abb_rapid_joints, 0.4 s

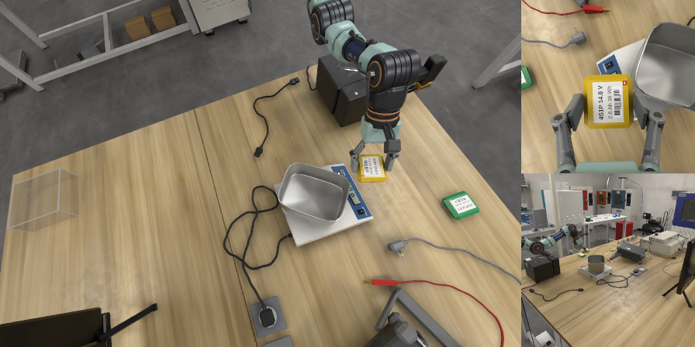R joints 5 53 62 -7 -87 14, 697 -83 184, 44 -15 -88, -34 -94 -1, 69. Torso joints 194. Base. Camera 870 -353 766, -41 0 -91, 31 94 -14
MoveAbsJ [4.6,52.5,61.5,-6.7,-86.8,14.0], vmax, fine, tool0;
g_MoveTo 69.3;
Set_torso [194.0];
Set_base [0.0,0.0,0.0];

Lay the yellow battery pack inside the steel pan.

MoveAbsJ [12.7,56.5,55.2,-6.2,-84.5,13.0], vmax, fine, tool0;
g_MoveTo 58.0;
